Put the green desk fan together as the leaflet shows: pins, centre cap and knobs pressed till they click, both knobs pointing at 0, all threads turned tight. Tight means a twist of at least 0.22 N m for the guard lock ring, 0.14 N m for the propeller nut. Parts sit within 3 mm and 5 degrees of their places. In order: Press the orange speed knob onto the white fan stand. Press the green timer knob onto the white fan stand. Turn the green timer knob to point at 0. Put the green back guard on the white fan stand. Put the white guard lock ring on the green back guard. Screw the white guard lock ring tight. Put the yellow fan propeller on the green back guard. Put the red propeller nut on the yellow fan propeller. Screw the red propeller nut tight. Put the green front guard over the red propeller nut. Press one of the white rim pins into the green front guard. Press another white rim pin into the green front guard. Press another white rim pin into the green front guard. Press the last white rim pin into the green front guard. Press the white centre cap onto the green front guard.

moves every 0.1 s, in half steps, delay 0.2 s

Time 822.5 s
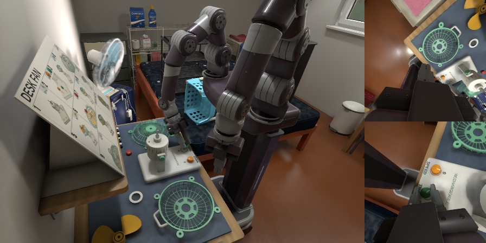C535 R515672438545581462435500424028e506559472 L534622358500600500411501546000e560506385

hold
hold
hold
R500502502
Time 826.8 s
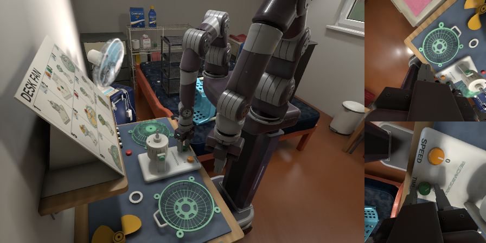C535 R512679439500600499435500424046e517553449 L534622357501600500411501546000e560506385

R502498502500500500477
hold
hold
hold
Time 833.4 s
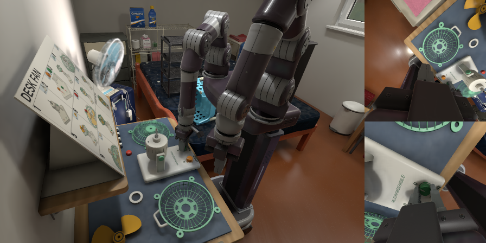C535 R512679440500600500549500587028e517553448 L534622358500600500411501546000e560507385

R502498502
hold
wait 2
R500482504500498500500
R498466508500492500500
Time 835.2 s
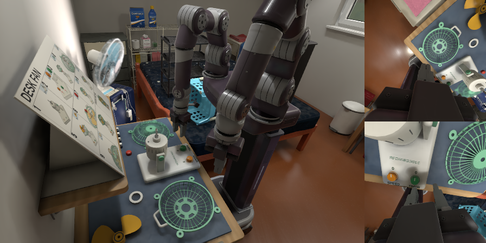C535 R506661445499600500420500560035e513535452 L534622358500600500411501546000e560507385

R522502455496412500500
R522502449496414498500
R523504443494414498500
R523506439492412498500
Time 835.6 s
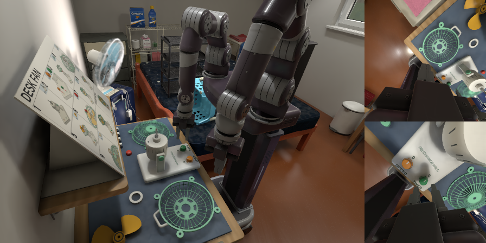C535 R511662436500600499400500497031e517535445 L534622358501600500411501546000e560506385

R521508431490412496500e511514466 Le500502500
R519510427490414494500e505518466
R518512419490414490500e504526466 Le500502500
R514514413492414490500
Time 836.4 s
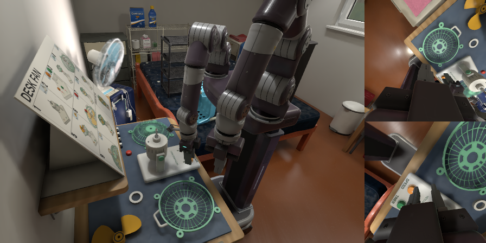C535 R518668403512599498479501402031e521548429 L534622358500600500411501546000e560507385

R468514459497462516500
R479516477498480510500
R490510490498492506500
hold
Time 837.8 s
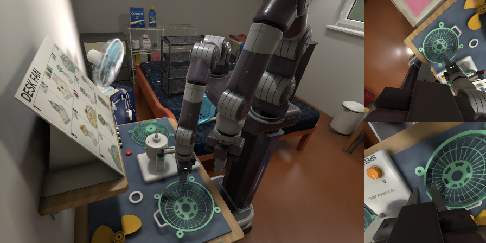C535 R510676390500600500519500402031e522559425 L534622358500600500411501546000e560507385

hold
hold
R502498502500498500469
hold
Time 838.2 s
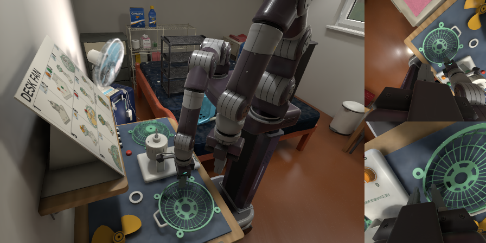C535 R509681389500600500519500402031e522564424 L534622358500600500411501546000e560507385

hold
hold
hold
hold
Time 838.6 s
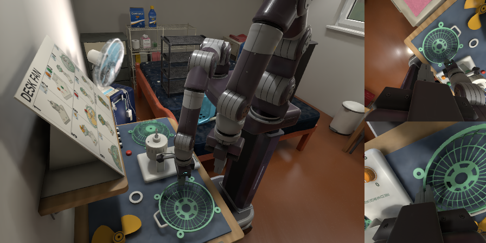C535 R510681389500600500520500402005e522564424 L534622358500600500411501546000e560507385

R500476504
R500450506500502500500
R498422510498504500500
R493402518
R489394528500504498500
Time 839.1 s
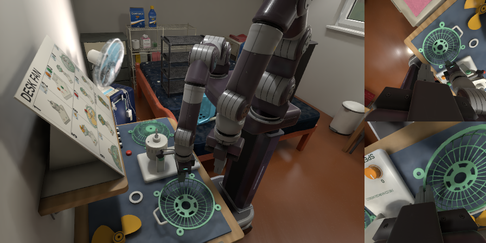C535 R509674390500600500519500402005e522559425 L534622358500600500411501546000e560507385

R484396535500506498500
R478400541500506500500
R476404547500506500500
R476406553500508500500
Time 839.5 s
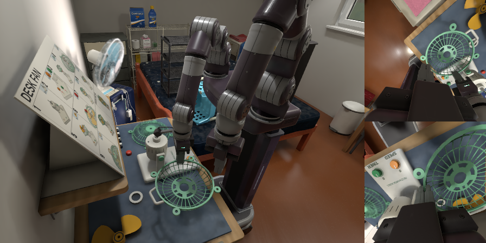C535 R506650397500600498515498401005e521535435 L534622358500600500411501546000e560507385

R473408557498508500500
R469412561500506500500
R467416563500506498500
R467418567500508498500
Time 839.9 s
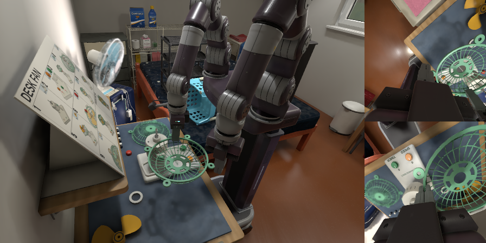C535 R500630408500600496510496401005e521519450 L534622358500600500411500546000e560507385

R465424571500508500500
R463430576500506500500
R460438580500506500500
R461456578500506502500
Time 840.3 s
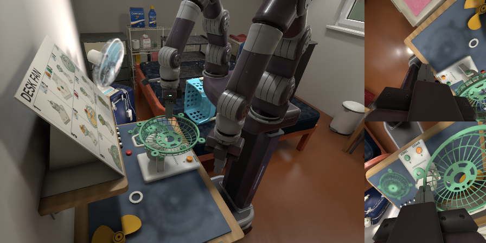C535 R493616421501600495505495400005e522510461 L534622358500600500411500546000e560507385

R463480574500504502500
R471512561500504500500
R478540543
R487562527
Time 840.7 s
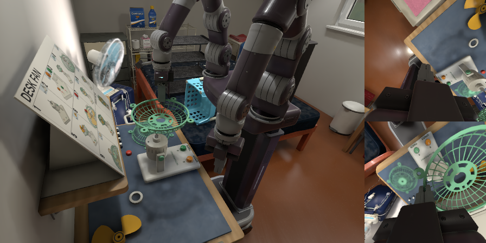C535 R484609437500600494502494400005e522504474 L534622358500600500411500546000e560507385

R493574516
R498570508
R502560504498500502500
R502546502
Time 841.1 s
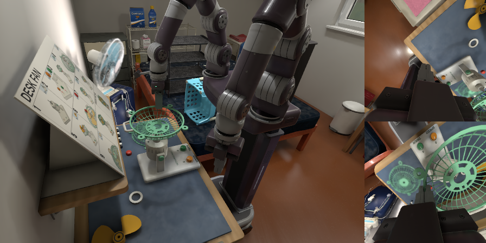C535 R481623442501600495501495400005e515509472 L534622358500600500411501546000e560507385

R502532502
R502516502
hold
hold
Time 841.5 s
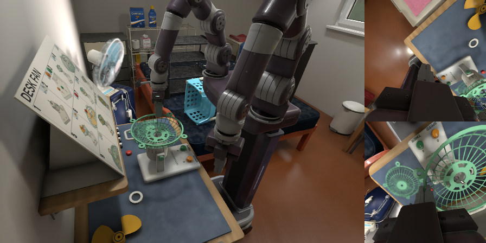C535 R482633442500600495501495400005e509514467 L534622358500600500411501546000e560507385

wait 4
R500498502
R498500504500502500500
R498502506
R498504506
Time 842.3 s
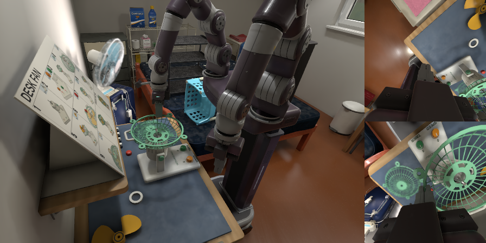C535 R481633442500600495501495400005e509515467 L534622358500600500411501546000e560507385

R498504504502500500500
R500506502
R502508502
R502508502
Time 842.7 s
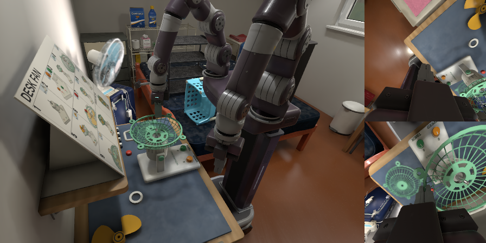C535 R481634443500600496500496400005e508516467 L534622358500600500411501546000e560507385

R502506502
R502506500
R500508500
R500508502
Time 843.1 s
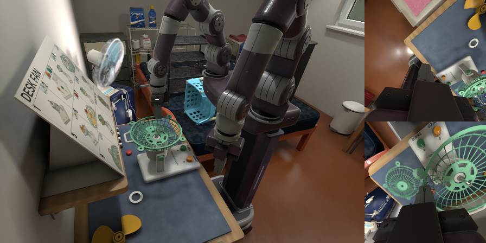C535 R481636443500600496500496400005e507517466 L534622358500600500411501546000e560507385

R502506502
R502506502
R502506502
R502504502
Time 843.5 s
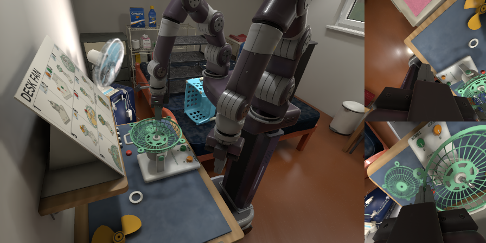C535 R481638443500600496500496400005e506518465 L534622358500600500411501546000e560507385

R502502502
R502502502
R502502500
hold
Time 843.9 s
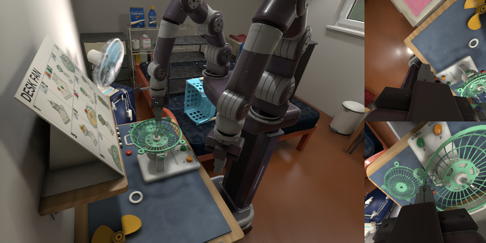C535 R481639443500600496500496400005e505519465 L534622358500600500411501546000e560507385

R502500502
hold
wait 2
R502500502500500500525
hold
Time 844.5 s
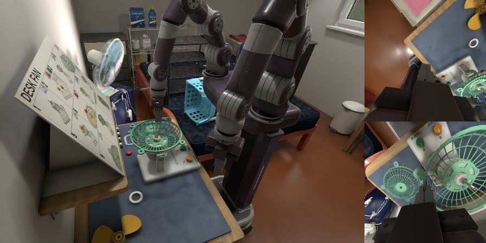C535 R481640442500600496500496400005e505520464 L534622358500600500411501546000e560507385

hold
R500498502
hold
hold
R502498502
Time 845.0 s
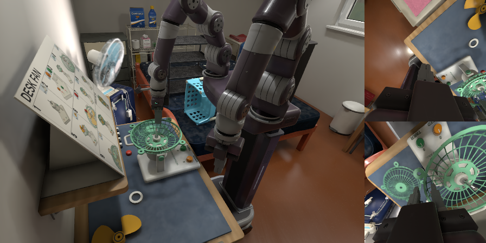C535 R481640442500600496500496400030e505520464 L534622358500600500411501546000e560507385

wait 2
R502482504500502500500 L484508493498506502500
R502466508500506500500 L463520482496514502500
R499460528500524500500 L435536473494528504500
R498462550502542500500 L413550470492542508517
R497464566502560500500 L399560478490552510500
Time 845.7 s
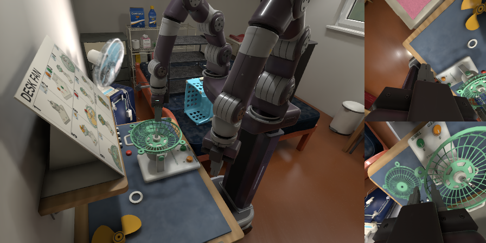C535 R481635444500600496496496400030e508515468 L529625355500600498415501553000e553511381

R499466572502572500500 L394564487489562514540
R499470572502576498500 L392566499489568518539
R499474570502576498500 L393568509489572520528
R499478566504576498500 L395570523493572522500
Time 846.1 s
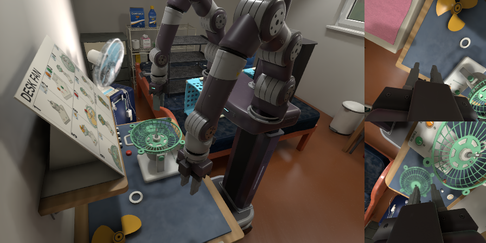C535 R480628457498600497451496413030e511509478 L506639350491599493444500583055e538524376

R499480566504578498500 L398570536495572522500
R501482568502578498500 L402570548497570522500
R501482570502576498500 L409568556499566520500
R501484574502576498500 L419566562501556518500e467590517
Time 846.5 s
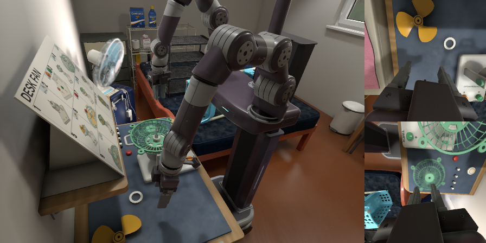C535 R479624470499600498415498447030e514506485 L486653355477597497487500599070e530538376

R499486576502574498500e506492534 L431562563503546516500e471584517
R499494576502564498500e497496532 L447554556503534512500
R499502570502550498500e491502528 L462544546502522508500
R500512548502528500500e485508519 L479536531
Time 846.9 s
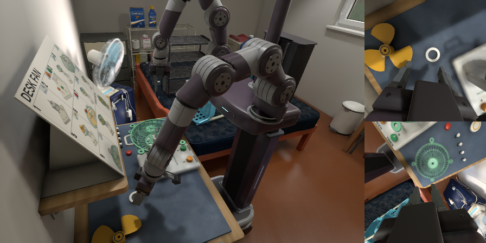C535 R478620488499600499400499507030e516504495 L467669369467594511533500595070e522560380

R503518524504510500500e482510507 L489526516
R504512510e484508501 L498512506502500502500
Re494504500 L500502502
R502498500
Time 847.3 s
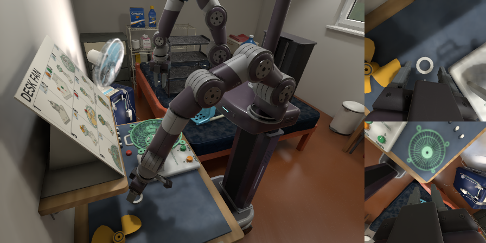C535 R478623496500600500403500524030e513505497 L463677375466593514539501592070e520567382

hold
hold
hold
hold
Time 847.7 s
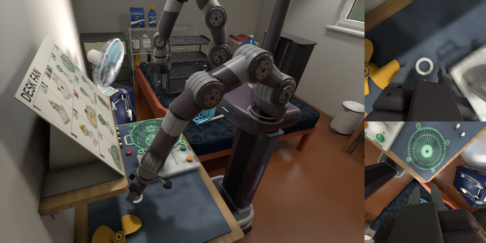C535 R478623496500600501403500524030e513505497 L463677375465593514539500592070e520567382

R502498498
hold
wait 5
L498516502
L494532504
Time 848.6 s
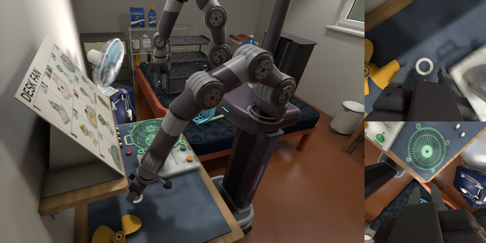C535 R478623496500600501403500524030e513505497 L463677375465593514539500592070e520567382

L496536504
L500532502
L502518502
hold
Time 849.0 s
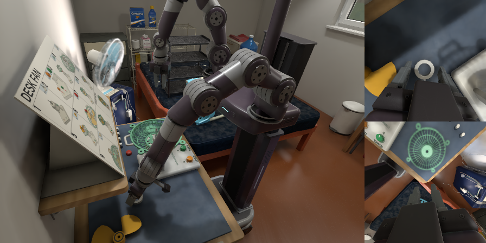C535 R478623496500600501403500524030e513505497 L462684375466593515539500592070e519575382

hold
L502498500500500500460
L502498500500500500460
L502498500500500500460
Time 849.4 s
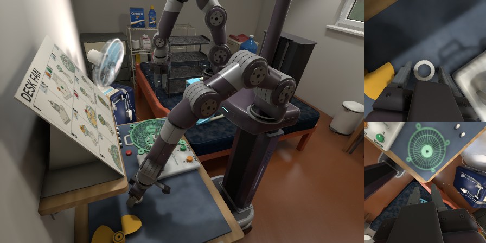C535 R478623496500600501403500524030e513505497 L462685376465593514539500592070e519575382

L500498500500500500490
L502498500500500500490
L502498500500500500490
hold
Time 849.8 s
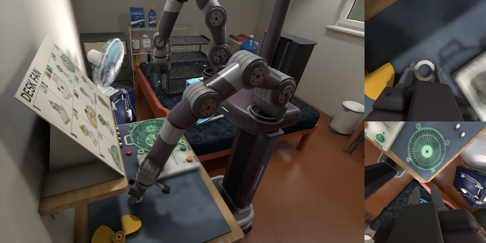C535 R478623496500600501403500524030e513505497 L461685375466593515539500592051e519575382

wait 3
L506484496500502500500
L513466489498504498500
L525442479496506494500
L535422470496508490500
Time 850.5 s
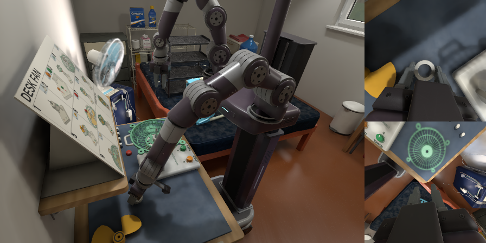C535 R478623496500600501403500524030e513505497 L462682374466593514540500592051e519572382

L544402464497504488500
L548390466497498488500
L551384476495494486500
L551382488495488486500
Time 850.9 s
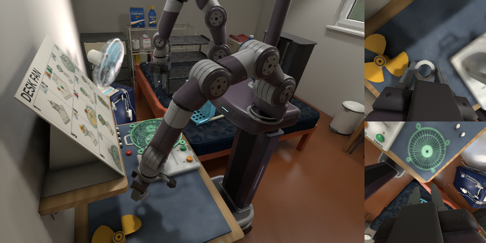C535 R478623496500600501403500524030e513505497 L471662367472595512542501591051e524552379

L548386508495476484500
L547394528497462484500
L544406548499446482500
L541418560499432482500
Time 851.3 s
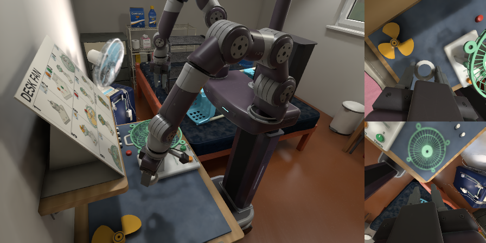C535 R478623496500600501403500524030e513505497 L480641367480598505529501596051e530534383

L531436565501422484500
L519456567503418488500
L505474568502414494500
L497486568500414498500
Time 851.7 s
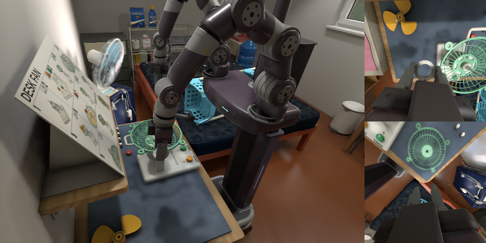C535 R478623496500600501403500524030e513505497 L487625380489599497477500597051e538518395

L491494570498414504500
L487498571492414508500
L485502571486416509500
L485504569479418511500
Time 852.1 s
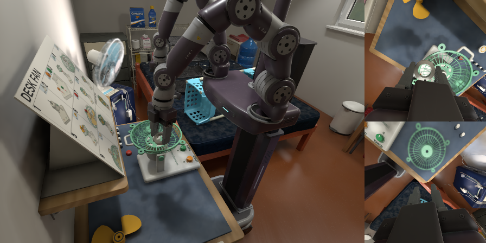C535 R478623496500600501403500524030e513505497 L485622397493599488418501557051e538516407

L483506567474422509500
L485510563472428505500
L490518546478446503500
L495526526488468501500
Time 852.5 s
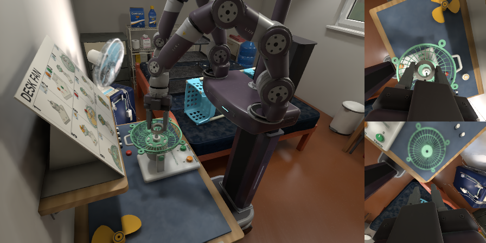C535 R478623496500600501403500524030e513505497 L482624410499596470400502509051e534521417

L502538510496486502500
L504548502
L504542498
L502530500
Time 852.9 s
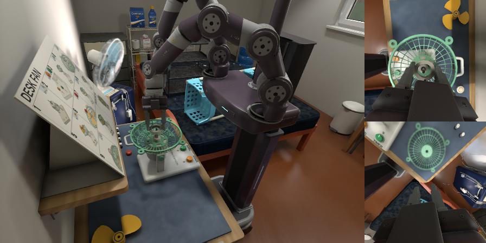C535 R478623496500600501403500524030e513505497 L481631415506593463401501487051e527529425

L502516500
hold
hold
hold
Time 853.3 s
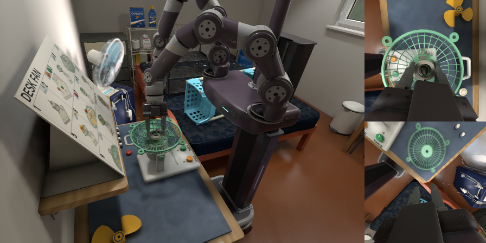C535 R478623496500600500403500524030e513505497 L481637416505593463401500487051e524534425

L504498498
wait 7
L504498498
hold
hold
L502498498
hold
L502502500
L502504504
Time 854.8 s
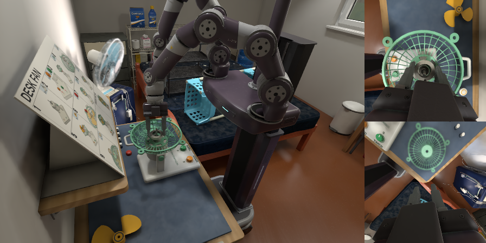C535 R478623496500600500403500524030e513505497 L481636415505593463401500487051e524533425

L502504506
L502504506
L502506502
L502508500
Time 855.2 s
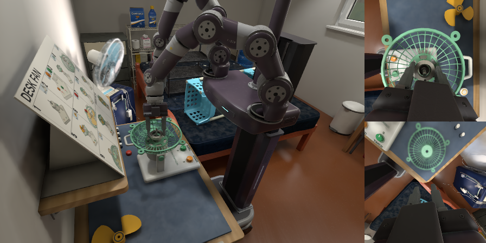C535 R478623496500600500403500524030e513505497 L481638416505593463401500487051e524534426

L504508498
L504508498
L502506498
L502504500
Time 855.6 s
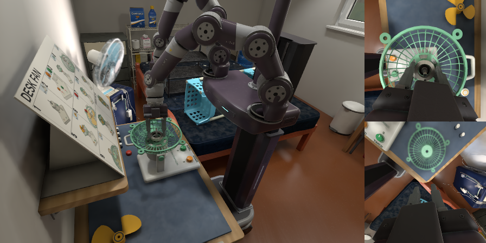C535 R478623496500600500403500524030e513505497 L481640417505593463401500487051e523536426

L502504500
hold
L502498498500500500500
hold
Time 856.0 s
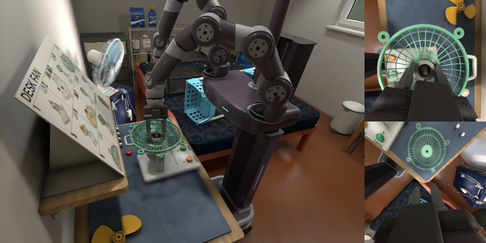C535 R478623496500600500403500524030e513505497 L481641417505593463401500487051e523536426

hold
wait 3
L502498498500500500518
hold
hold
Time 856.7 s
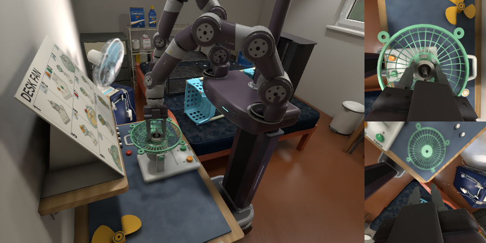C535 R478623496500600500403500524030e513505497 L481641417505593463401500487051e523536426

hold
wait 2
L504500500510476502500
L506502500522450505497
L504502500526440509500
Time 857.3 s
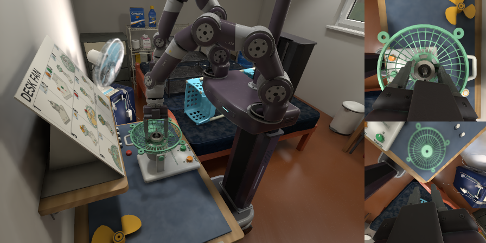C535 R478623496500600500403500524030e513505497 L481641417505593464401500485069e522536425

L504500500526440511500
L504500502525440515500
L502500502523442517500
L500500502517442517500
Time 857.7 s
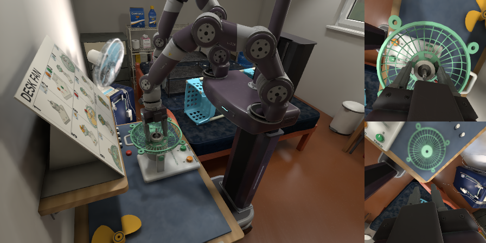C535 R478623496500600500403500524030e513505497 L481641417510598486417500444066e523534418

L500500502511440515500
L500500502506440508500
L500498500502446504500
L502498498500468500500
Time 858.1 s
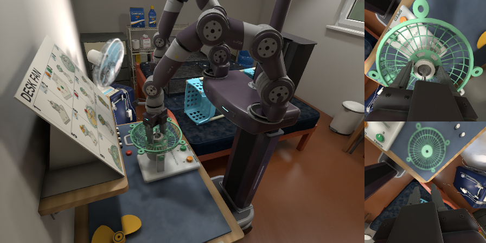C535 R478623496500600500403500524030e513505497 L481642418502600499445500416066e525532415

L502498498500490500500
L502498500
hold
L504498500500500500500
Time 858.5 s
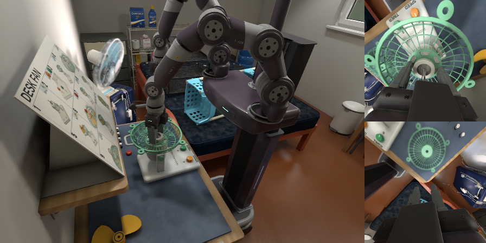C535 R478623496500600500403500524030e513505497 L481642418501600500468500405066e525532414

hold
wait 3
L502500500500500502482
hold
hold
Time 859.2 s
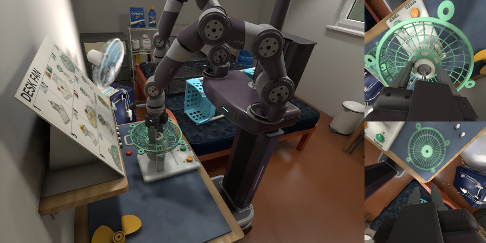C535 R478623496500600500403500524030e513505497 L481642418500600500468500405064e525532414

hold
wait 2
L502498498500514500500
L502498498500538500500
L502498498500566500500
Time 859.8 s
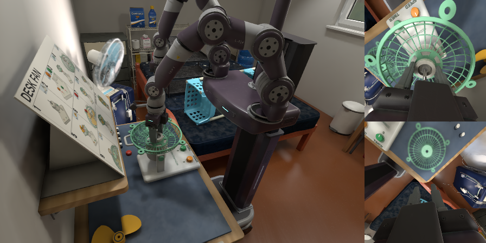C535 R478623496500600500403500524030e513505497 L481642418500600500467500406052e525532414

L502498498500592500500
L504498498500604500500
L504498498502608500500
L504498498502610500500
